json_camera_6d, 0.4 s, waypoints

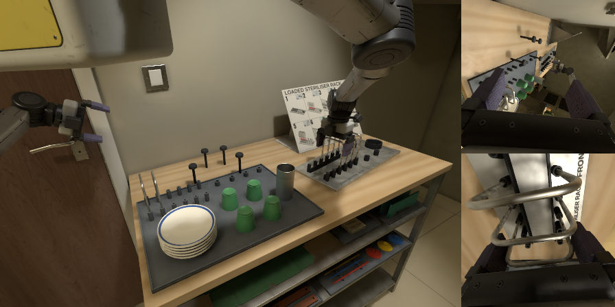R 377 -23 818, 5 89 45, 56 35 -75, 94. L -412 -94 710, 78 15 61, 39 -88 -29, 94. Base. Camera 474, -6 -89 -45
{"right": {"position": [0.377, -0.023, 0.818], "rotation": [0.826, -0.288, 0.484, 0.561, 0.347, -0.752], "gripper": 0.094}, "left": {"position": [-0.412, -0.094, 0.710], "rotation": [-0.491, -0.458, 0.741, 0.386, -0.877, -0.286], "gripper": 0.094}, "base": [0.000, 0.000, 0.000]}

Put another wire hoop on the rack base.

{"right": {"position": [0.378, -0.030, 0.815], "rotation": [0.826, -0.289, 0.484, 0.561, 0.349, -0.751], "gripper": 0.094}, "left": {"position": [-0.412, -0.094, 0.710], "rotation": [-0.491, -0.458, 0.741, 0.386, -0.877, -0.286], "gripper": 0.094}, "base": [0.000, 0.000, 0.000]}
